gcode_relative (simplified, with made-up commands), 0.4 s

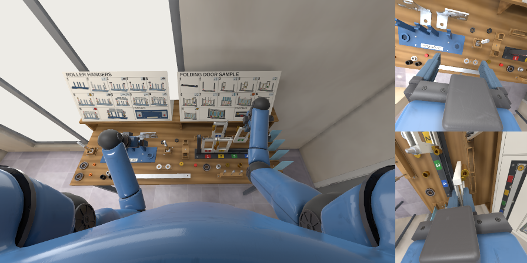R 575 -302 227, 5 -1 -100, 100 1 5, 14. L 438 320 293, 39 0 -92, 0 -100 0, 94. Base. Head 0 58. Camera 101 0 956, 53 0 -85, 0 -100 0

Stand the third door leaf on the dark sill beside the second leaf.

T1 G91 G1 X-32.6 Y24.8 Z-4.4 A0.0 B2.8 C0.0 S0.0
